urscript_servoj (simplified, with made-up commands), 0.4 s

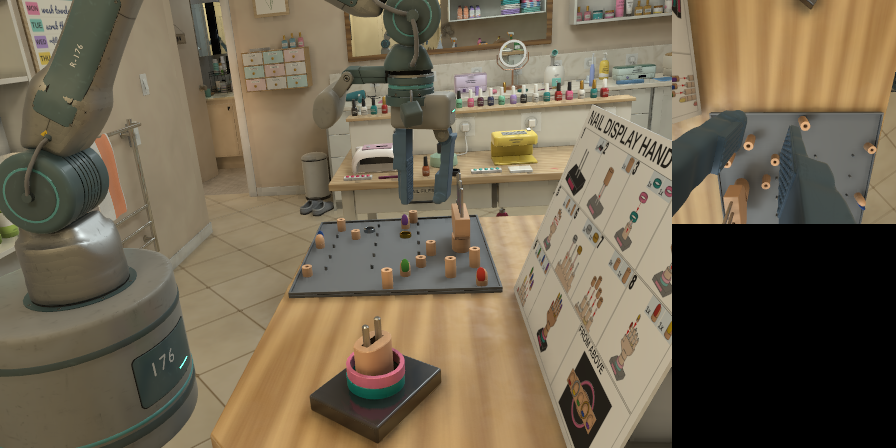R joints -12 26 95 1 62 -71, 564 116 1058, -5 1 -100, -99 14 5, 36. Torso joints 190. Camera 688 -659 1291, -29 90 -33, 96 27 -10
servoj([-0.2045, 0.4504, 1.6552, 0.0233, 1.0816, -1.2388])
rq_move(154)
set_torso([0.190])

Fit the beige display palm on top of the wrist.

servoj([-0.3690, 0.5494, 1.4859, 0.0184, 1.1249, -1.2258])
